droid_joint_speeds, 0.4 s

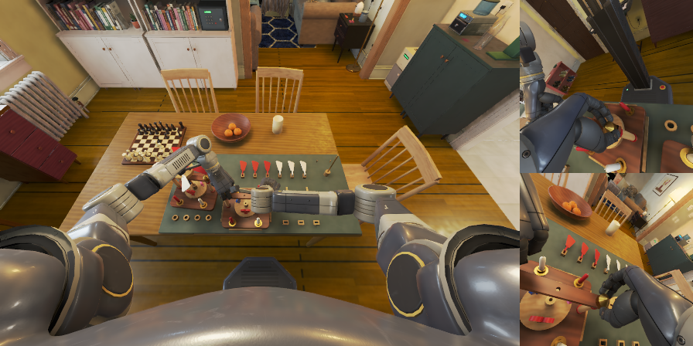R joints 20 45 -106 91 7 -86 103, 419 -21 188, 0 1 -100, 96 -27 0, 19, tips 9 29 124, 25 63 125, 5 64 126, -10 42 56, -22 41 51. L joints 36 52 -84 59 87 -92 -118, 421 158 188, 0 0 -100, 77 64 0, 17, tips 24 -30 124, 24 -61 125, 6 -62 125, -10 -42 56, -22 -41 51. Torso joints 776. Base. Head 0 58. Camera 103 1 873, 53 0 -85, 0 -100 0

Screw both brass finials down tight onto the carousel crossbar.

[0.21, 0.19, -0.28, 0.14, 0.04, 0.43, -0.32, 0.65, 0.006, -0.019, 0.000, 0.001, 0.025, -0.002, 0.000, 0.019, -0.001, 0.000, 0.001, 0.008, 0.002, -0.005, 0.005, 0.32, -0.16, 0.05, 0.24, -0.07, 0.22, 0.52, 0.66, -0.011, 0.022, 0.001, 0.001, -0.021, 0.000, 0.000, -0.024, 0.001, 0.000, 0.003, 0.011, -0.001, 0.000, 0.005, -0.001, 0.000, 0.000, 0.000, 0.00, 0.00]
